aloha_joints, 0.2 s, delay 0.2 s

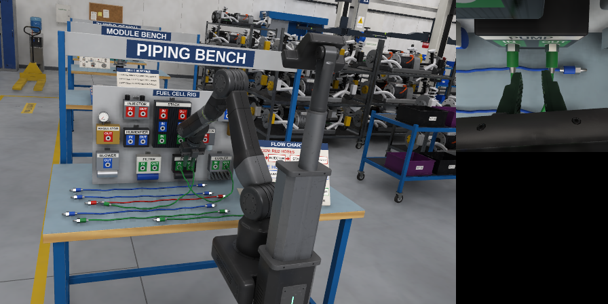R joints -17 41 83 -9 34 18, 663 100 128, 39 3 -92, 9 -100 0, 23. Torso joints 489. Base. Camera -1044 588 753, 89 -35 -30, -34 -94 11
[-0.301, 0.711, 1.453, -0.154, 0.586, 0.321, 0.21, 0.489, 0.000, 0.000, 0.000]

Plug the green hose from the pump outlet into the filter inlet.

[-0.453, 0.672, 1.514, -0.087, 0.555, 0.162, 0.21, 0.489, 0.000, 0.000, 0.000]
